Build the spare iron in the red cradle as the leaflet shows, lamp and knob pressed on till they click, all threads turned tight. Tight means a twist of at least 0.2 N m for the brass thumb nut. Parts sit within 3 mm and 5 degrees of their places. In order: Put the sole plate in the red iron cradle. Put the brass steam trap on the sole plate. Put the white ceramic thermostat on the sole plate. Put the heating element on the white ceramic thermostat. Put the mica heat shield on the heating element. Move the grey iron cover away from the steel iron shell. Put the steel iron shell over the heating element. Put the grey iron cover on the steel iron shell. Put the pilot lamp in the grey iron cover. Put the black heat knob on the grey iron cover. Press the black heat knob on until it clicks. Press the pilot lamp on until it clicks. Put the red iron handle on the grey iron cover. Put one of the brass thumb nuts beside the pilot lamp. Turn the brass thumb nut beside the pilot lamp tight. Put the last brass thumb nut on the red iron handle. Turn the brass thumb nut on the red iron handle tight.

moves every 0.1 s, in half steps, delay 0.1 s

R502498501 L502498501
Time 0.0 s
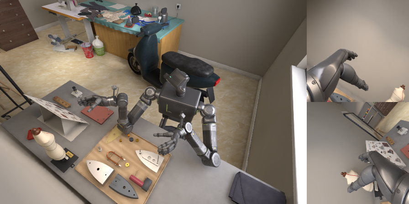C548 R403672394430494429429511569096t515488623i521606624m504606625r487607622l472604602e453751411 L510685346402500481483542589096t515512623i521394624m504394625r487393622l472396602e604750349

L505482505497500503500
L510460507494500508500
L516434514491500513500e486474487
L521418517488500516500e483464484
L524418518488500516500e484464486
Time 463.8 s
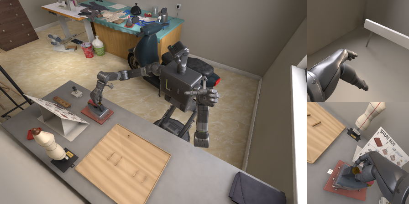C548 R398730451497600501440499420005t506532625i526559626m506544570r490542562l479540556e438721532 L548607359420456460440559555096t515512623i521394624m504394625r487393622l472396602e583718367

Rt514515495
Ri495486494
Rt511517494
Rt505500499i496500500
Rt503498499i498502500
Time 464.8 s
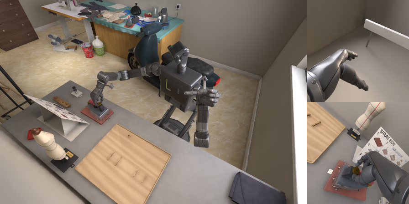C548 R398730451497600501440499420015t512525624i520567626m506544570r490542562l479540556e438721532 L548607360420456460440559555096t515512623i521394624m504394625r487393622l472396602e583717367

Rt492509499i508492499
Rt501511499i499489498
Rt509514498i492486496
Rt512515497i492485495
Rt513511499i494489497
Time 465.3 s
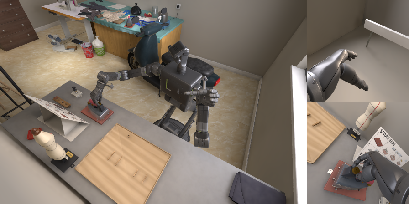C548 R398730451497600501440499420002t502534624i529557625m506544570r490542562l479540556e438721532 L548607360420456460440559555096t515512623i521394624m504394625r487393622l472396602e583718367

Rt513511498i494490496
Rt513511497i493490495
Rt513512496
Rt514514495i494488494
Ri494487495
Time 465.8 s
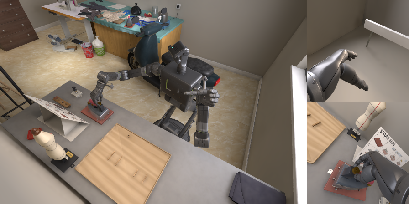C548 R398730451497600501440499420007t508530625i524560626m506544570r490542562l479540556e438721532 L548607359420456460440559555096t515512623i521394624m504394625r487393622l472396602e583718367

Rt512516495
Ri496485495
hold
Rt502499499i497502499
Rt501496499i499505499
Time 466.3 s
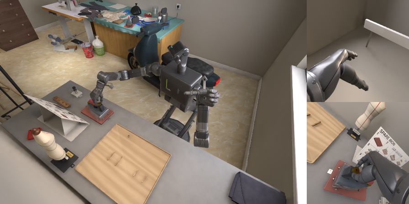C548 R398730451497600501440499420009t518529625i515563626m506544570r490542562l479540556e438721532 L548607360420456460440559555096t515512623i521394624m504394625r487393622l472396602e583718367

Rt499496499i501505499
Rt494498500i506502500
Rt487502500i512498500
Rt484506500i515494500
Rt488508500i511492500
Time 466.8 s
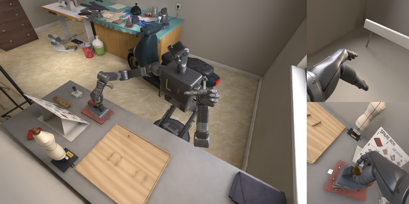C548 R398730451497600501440499420014t509526624i524566625m506544570r490542562l479540556e438721532 L548607359420456460440559555096t515512623i521394624m504394625r487393622l472396602e583717367

Rt497510500i503491500
R502498501t507513499i495487498
Rt511515497i491485495
Rt513510498i493489496
Rt513509498
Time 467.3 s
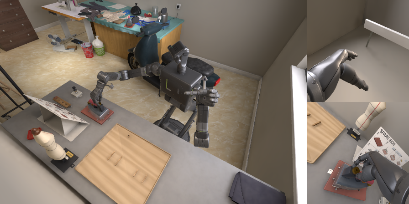C548 R398730451497600501440499420000t503535624i528557625m506544570r490542562l479540556e438722532 L548607360420456460440559555096t515512623i521394624m504394625r487393622l472396602e583718367

Rt513510498i494490496
Rt513511497i494489495
Rt513513496i493489495
Rt514514495
Ri495486494
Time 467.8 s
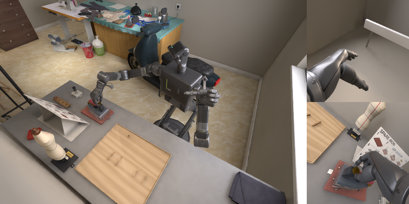C548 R398730451497600501440499420006t508531624i523561626m506544570r490542562l479540556e438722532 L548607359420456460440559555096t515512623i521394624m504394625r487393622l472396602e583718367

Rt512516494i496485494
hold
Rt505500499i497501499
Rt502497500i498503500
Rt501496500i499504500
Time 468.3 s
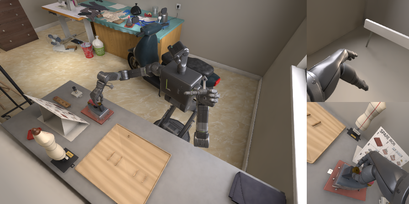C548 R398730451497600501440499420011t517528624i515564625m506544570r490542562l479540556e438722532 L548607359420456460440559555096t515512623i521394624m504394625r487393622l472396602e583718367

Rt496497500i503503500
Rt490500500i510500500
Rt485504500i515496500
Rt486507500i514493500
Rt493509500i506491499
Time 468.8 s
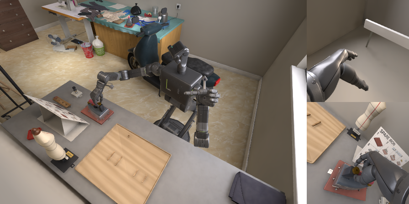C548 R398730451497600501440499420012t506528624i527565626m506544570r490542562l479540556e438722532 L548607359420456460440559555096t515512623i521394624m504394625r487393622l472396602e583717367

Rt503512499i498488498
Rt510515498i492485496
Rt514511498
Ri493489496
hold
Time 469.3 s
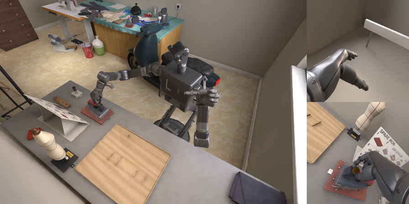C548 R398730451497600501440499420002t504534624i529558626m506544570r490542562l479540556e438722532 L548607360420456460440559555096t515512623i521394624m504394625r487393622l472396602e583718367

Rt513511497i493489495
Rt513512496i493488494
Rt514514495i493488494
Rt513515495i494486494
Rt511517494i495485494
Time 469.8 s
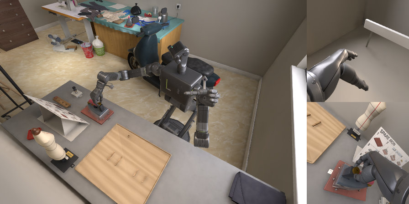C548 R398730451497600501441499420008t511529625i522562626m506544570r490542562l479540556e438722532 L548607359420456460440559555096t515512623i521394624m504394625r487393622l472396602e583718367

Rt509517494
Rt503501499i497500500
Rt500498500i498502500
Rt499496500i499504500
Rt497497500i501503500
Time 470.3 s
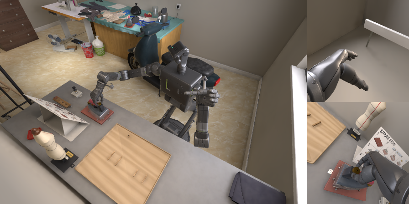C548 R398730451497600501440499420012t519528624i515565626m506544570r490542562l479540556e438722532 L548607359420456460440559555096t515512623i521394624m504394625r487393622l472396602e583717367

Rt491499500i507501500
Rt486503500i513497500
Rt484506500i515494500
Rt490508499i510492499
Rt499510499i501490498
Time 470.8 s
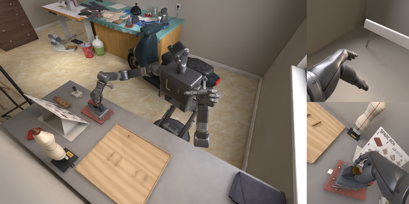C548 R398730451497600501440499420009t503529625i529563626m506544570r490542562l479540556e438722532 L548607359420456460440559555096t515512623i521394624m504394625r487393622l472396602e583718367

Rt508514498i494487496
Rt512515497i492485495
Rt514510499i494489497
Ri494490496
Rt514510498i493490496
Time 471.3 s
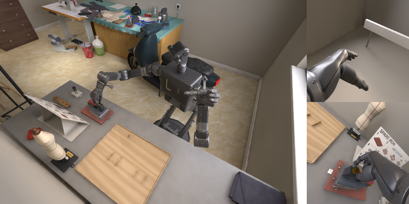C548 R398730451497600501440499420001t504534624i529557625m506544570r490542562l479540556e438722532 L548607360420456460440559555096t515512623i521394624m504394625r487393622l472396602e583718367

Rt513512497i492489495
Rt513513495
Rt513514494i494487494
Rt512516494i495486494
hold
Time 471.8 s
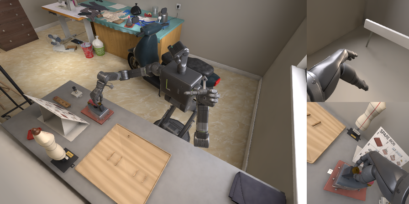C548 R398730451497600501440499420008t512530624i521562626m506544570r490542562l479540556e438722532 L548607359420456460440559555096t515512623i521394624m504394625r487393622l472396602e583718367

Rt508517495
Rt502499500i498501500
Rt501496500i498504500
Ri499505500
Rt496497500i505503500
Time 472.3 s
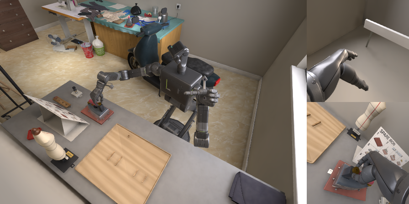C548 R398730451497600501440499420012t517527624i515566626m506544570r490542562l479540556e438722532 L548607360420456460440559555096t515512623i521394624m504394625r487393622l472396602e583717367

Rt489501500i511499500
Rt484505500i515495500
Rt486507500i512493500
Rt495509499i505491499
Rt505513498i496488497
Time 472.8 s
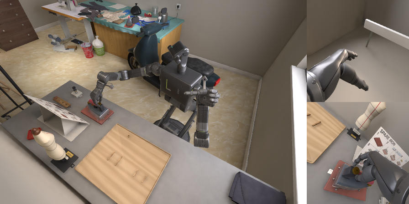C548 R398730451497600501440499420008t501530625i531562626m506544570r490542562l479540556e438722532 L548607359420456460440559555096t515512623i521394624m504394625r487393622l472396602e583718367

Rt511515497i492485495
Rt513510499
Rt513509499i494489497
R502498499t513510498i494489496
Rt513511497i493489495
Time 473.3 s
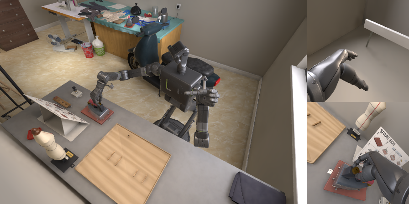C548 R398730451497600501440499420002t505534625i528558626m506544570r490542562l479540556e438722532 L548607359420456460440559555096t515512623i521394624m504394625r487393622l472396602e583718367

Rt513512496
Rt514513495i494488494
Rt513515495i494487495
Rt513516495
Ri496485495
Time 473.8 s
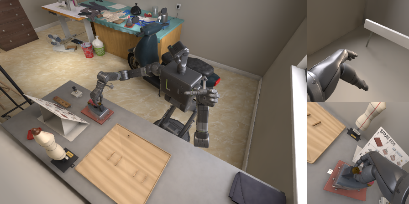C548 R398730451497600501440499420008t511530624i520562626m506544570r490542562l479540556e438722532 L548607359420456460440559555096t515512623i521394624m504394625r487393622l472396602e583718367

Rt505500499i496501499
Rt504498499i498503499
Rt502496499i499504499
Rt498497500i503503500
Rt491499500i509501500
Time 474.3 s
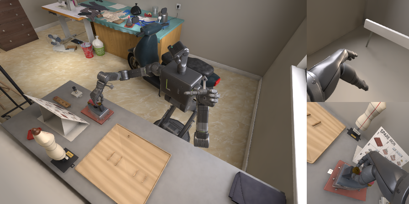C548 R398730451497600501440499420014t518526624i515566625m506544570r490542562l479540556e438722532 L548607359420456460440559555096t515512623i521394624m504394625r487393622l472396602e583718367

Rt485504500i514497500
Rt485507500i514493500
Rt492509500i508492500
Rt501511499i499489498
Rt509514498i493486496
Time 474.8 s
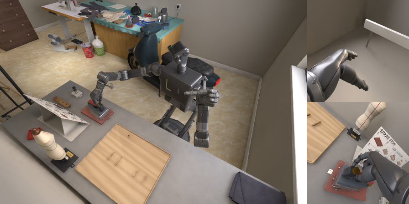C548 R398730451497600501440499420005t501532624i531560625m506544570r490542562l479540556e438722532 L548607359420456460440559555096t515512623i521394624m504394625r487393622l472396602e583718367

Rt512515497i492485495
Rt513510499i493489497
Rt513510498i493489496
Rt513511497
Rt513512496i493488494
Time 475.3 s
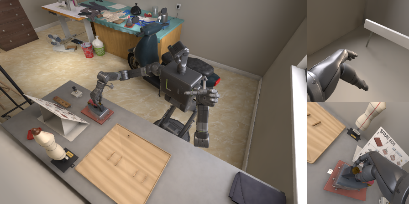C548 R398730451497600501440499420004t505533625i527559626m506544570r490542562l479540556e438722532 L548607359420456460440559555096t515512623i521394624m504394625r487393622l472396602e583718367

Rt514513495
Rt514515495i494487494
Rt513516495i495486495
Rt511517495
Rt509518494
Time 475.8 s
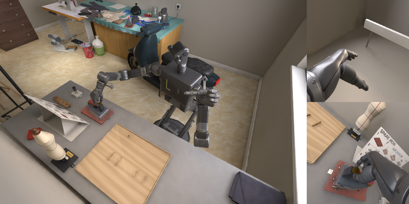C548 R398730451497600501440499420010t514529625i518563626m506544570r490542562l479540556e438722532 L548607359420456460440559555096t515512623i521394624m504394625r487393622l472396602e583718367

Rt502499499i498501499
Rt500496499i498504499
Rt498496500i500504500
Rt493498500i506502500
Rt487502500i512498500
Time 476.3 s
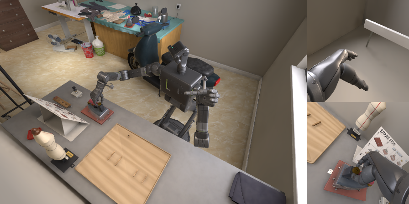C548 R398730451497600501440499420014t518526624i516567625m506544570r490542562l479540556e438722532 L548607359420456460440559555096t515512623i521394624m504394625r487393622l472396602e583717367

Rt484506500i515494500
Rt488508500i511493500
Rt497510500i503491499
Rt507513499i495487497
Rt511515497i491485495
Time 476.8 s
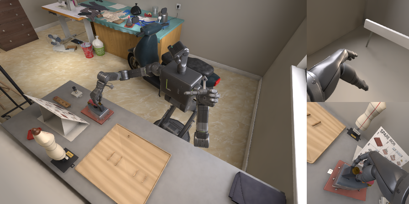C548 R398730451497600501440499420003t501533624i531558625m506544570r490542562l479540556e438722532 L548607359420456460440559555096t515512623i521394624m504394625r487393622l472396602e583718367

Rt513511498i493489496
Rt513510498
Rt514511498i494490496
Rt514512496i494489495
Rt513513496i493489495
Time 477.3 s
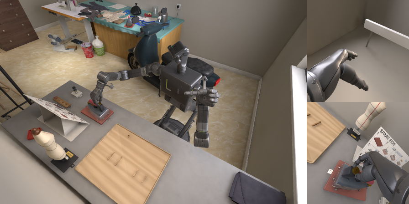C548 R398730451497600501440499420004t506532625i526559625m506544570r490542562l479540556e438722532 L548607359420456460440559555096t515512623i521394624m504394625r487393622l472396602e583718367

Rt513515495i494488495
Ri494487494
Rt510517494
Rt509517494i498485495
Rt503500499i497501500
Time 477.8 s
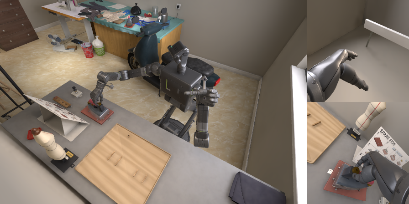C548 R398730451497600501440499420009t515529625i517563625m506544570r490542562l479540556e438722532 L548607360420456460440559555096t515512623i521394624m504394625r487393622l472396602e583718367

Rt502497499i498504500
Rt501496500i499504500
Rt496497500i503503500
Rt490500500i510500500
Rt484504500i514496500
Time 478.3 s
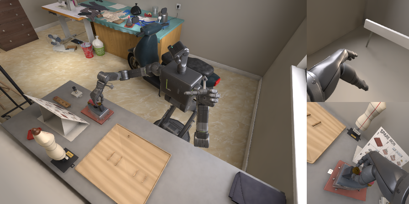C548 R398730451497600501440499420015t516526624i517567626m506544570r490542562l479540556e438722532 L548607359420456460440559555096t515512623i521394624m504394625r487393622l472396602e583717367

Rt486507500i514493500
Rt493509499i506492499
Rt504512499i498489498
Rt510515498i492485496
Rt514511499
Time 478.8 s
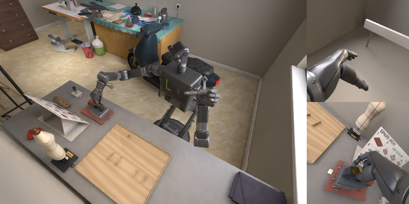C548 R398730451497600501440499420001t502534624i530557625m506544570r490542562l479540556e438722532 L548607359420456460440559555096t515512623i521394624m504394625r487393622l472396602e583718367

Ri494490496
Rt513510498i494490496
Rt513511497i493489495
Rt513512496i493489495
Rt513513495i493488494
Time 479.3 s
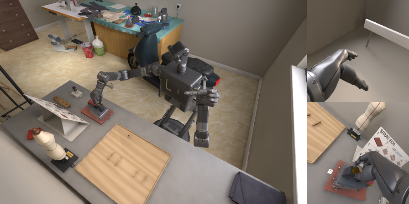C548 R398730451497600501440499420004t506532625i526559626m506544570r490542562l479540556e438722532 L548607359420456460440559555096t515512623i521394624m504394625r487393622l472396602e583718367

Rt513515494i494487494
Rt512516494
Ri497485495
Rt505501500i497500500
Rt503498500i498503500
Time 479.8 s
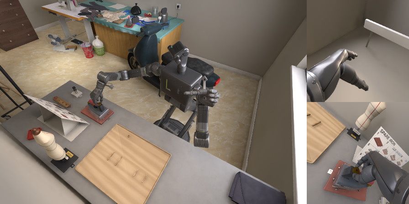C548 R398730451497600501440499420009t516529624i516563626m506544570r490542562l479540556e438722532 L548607359420456460440559555096t515512623i521394624m504394625r487393622l472396602e583718367

Rt502496500i500504500
Rt499497499i502503499
Rt492499500i507501500
Rt486503500i512497500
Rt484507500i514494500
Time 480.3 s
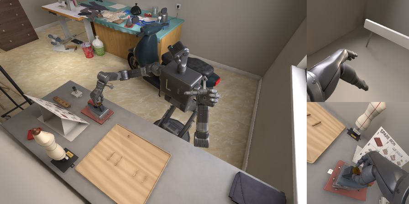C548 R398730451497600501440499420015t513526624i519567625m506544570r490542562l479540556e438722532 L548607359420456460440559555096t515512623i521394624m504394625r487393622l472396602e583718367

Rt490508500i510492500
Rt500510499i502490498
Rt508513498i494487496
Rt512515497i492485495
Rt513510499i493489497
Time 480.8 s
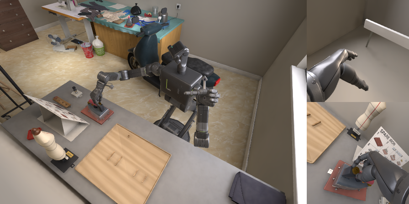C548 R398730451497600501440499420001t503534624i529557625m506544570r490542562l479540556e438722532 L548607360420456460440559555096t515512623i521394624m504394625r487393622l472396602e583718367

Rt513510498
Rt513511497i493489495
Rt513512496i493488494
Rt514513496i493488494
Rt514514495i493488494
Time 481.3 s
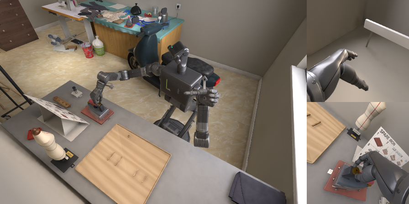C548 R398730451497600501440499420005t506531624i525560625m506544570r490542562l479540556e438722532 L548607359420456460440559555096t515512623i521394624m504394625r487393622l472396602e583718367

Rt513515495
Rt512517495i496485495
hold
Rt503500499i497501500
Rt501496499i498504499
